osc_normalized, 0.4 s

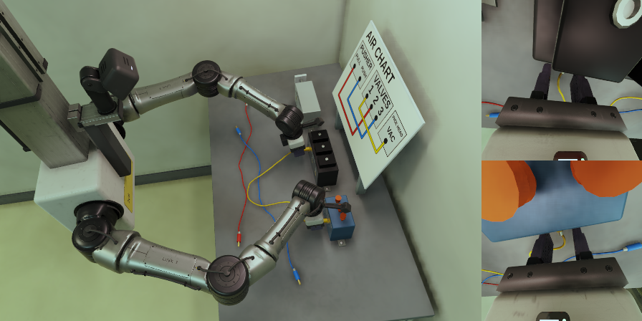R 659 -216 57, 15 -2 -99, -12 -99 0, 36. L 681 79 57, 17 0 -99, -3 -100 0, 36. Base. Camera 463 -695 1141, 0 58 -81, 98 -17 -12

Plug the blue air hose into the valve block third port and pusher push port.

[-0.145, -0.038, 0.104, 0.001, -0.003, -0.328, 0.24, -0.212, 0.095, 0.118, -0.013, 0.013, 0.432, 0.24, 0.000, 0.000, 0.000]
